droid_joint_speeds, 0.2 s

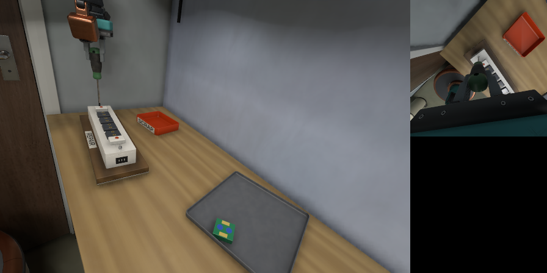R joints -38 -1 90 0 91 140, 526 361 266, 0 0 -100, 98 -21 0, 33. Camera 584 -435 389, 43 78 -45, 90 -39 19

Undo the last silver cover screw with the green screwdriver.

[0.02, 0.00, 0.02, 0.03, -0.03, -2.04, 1.00]
